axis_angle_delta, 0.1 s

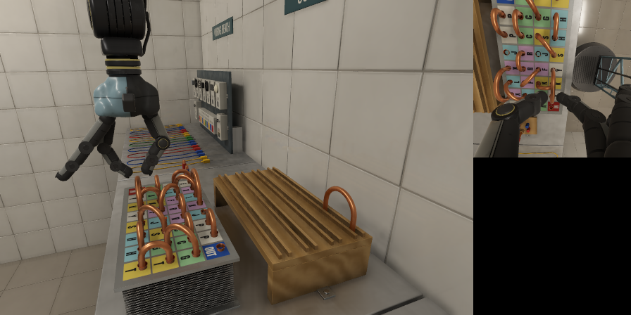R 485 -77 192, -2 0 -100, -100 0 2, 15, tips 0 -21 176, 30 121 160, 0 18 178, -30 120 161. Camera 511 -628 382, 31 89 -32, 94 -33 -2

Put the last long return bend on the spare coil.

position: 1.3 -0.7 2.1; rotation: -0.39 0.91 -0.17 0.1; thumb: 0.0 0.0 0.0; index: 0.0 0.5 -0.4; middle: 0.0 0.0 0.0; ring: 0.0 0.3 -0.3
